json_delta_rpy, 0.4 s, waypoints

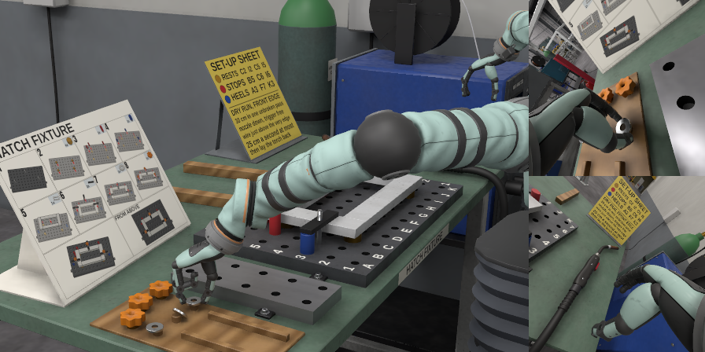R 411 -440 187, 0 0 -100, 100 -8 0, 64, tips 13 1 104, 18 78 105, 3 77 105. L 479 562 2, 0 0 -100, -80 -60 0, 13, tips 13 -22 104, 13 -57 105, 5 -37 54. Base. Camera -351 1454 623, 58 -75 -32, -79 -61 0

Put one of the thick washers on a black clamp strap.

{"right": {"position": {"x": -0.1, "y": -0.1, "z": 0.0}, "rotation": {"roll": 0.1, "pitch": 0.0, "yaw": 0.0}, "thumb": {"thumb_x": 0.0, "thumb_y": -0.7, "thumb_z": 0.0}, "index": {"index_x": 0.1, "index_y": -0.4, "index_z": 0.0}}, "left": {"position": {"x": -0.6, "y": 0.1, "z": 21.0}, "grip": 0.00, "thumb": {"thumb_x": 0.0, "thumb_y": -9.9, "thumb_z": -2.9}, "index": {"index_x": 1.5, "index_y": 10.1, "index_z": -2.2}, "middle": {"middle_x": 0.0, "middle_y": -0.5, "middle_z": -0.7}}}
